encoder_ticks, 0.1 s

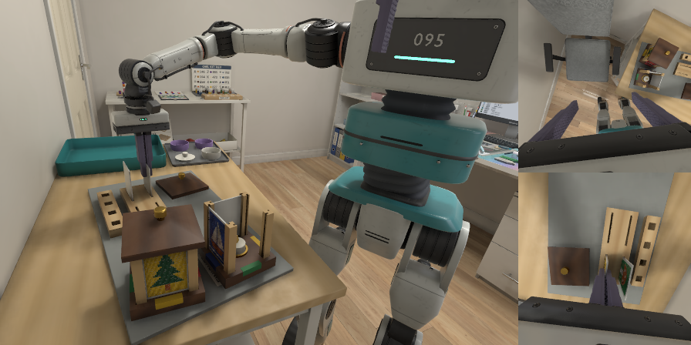R joints 66 89 -83 88 -90 73 -70, 359 -576 89, 0 0 -100, 93 -36 0, 2. L joints 132 16 -103 78 -50 98 -120, 436 60 442, 0 0 -100, 0 -100 0, 128. Torso joints 399. Base. Camera 785 76 428, -76 -50 -40, -57 82 7
2803,3063,1099,3054,1025,2880,1253,2,3554,2231,875,2938,1475,3167,688,128,399,0,0,2048

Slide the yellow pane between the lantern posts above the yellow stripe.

2811,3070,1109,3062,1025,2897,1255,0,3554,2232,875,2939,1475,3167,688,128,399,0,0,2048
